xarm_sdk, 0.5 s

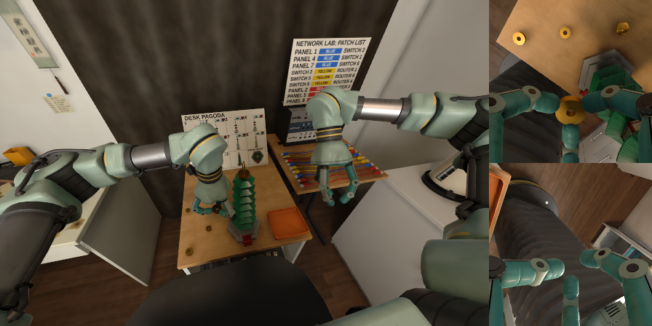R 307 -315 261, -60 1 -80, -80 3 60, 22, tips 0 -16 133, 18 10 147, -18 11 146. L 399 -9 179, 0 0 -100, 92 -39 0, 25, tips 0 21 132, 18 -10 132, -18 -10 132. Base. Camera 108 -22 612, 73 -18 -66, -24 -97 0
right.set_servo_cartesian([306.8, -314.7, 260.6, 143.5, -0.3, -91.7])
right.set_gripper_position(132)
right.move_thumb(0.0, -15.8, 132.7)
right.move_index(18.1, 10.0, 146.8)
right.move_middle(-17.9, 10.6, 146.4)
left.set_servo_cartesian([399.4, -9.1, 178.6, -180.0, 0.0, 67.2])
left.set_gripper_position(152)
left.move_thumb(0.0, 21.1, 132.2)
left.move_index(17.7, -10.1, 132.1)
left.move_middle(-17.9, -10.0, 131.6)
base.move(0.0, 0.0, 0.0)

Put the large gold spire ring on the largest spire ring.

right.set_servo_cartesian([306.8, -314.6, 260.8, 143.5, -0.3, -91.7])
right.set_gripper_position(130)
right.move_thumb(0.0, -16.1, 132.8)
right.move_index(17.6, 9.5, 147.6)
right.move_middle(-18.2, 10.0, 146.3)
left.set_servo_cartesian([406.4, -39.1, 335.9, -179.9, -0.5, 49.6])
left.set_gripper_position(64)
left.move_thumb(0.0, 18.8, 131.1)
left.move_index(13.3, -8.2, 130.2)
left.move_middle(-14.3, -8.5, 129.8)
base.move(0.1, 0.0, 0.0)
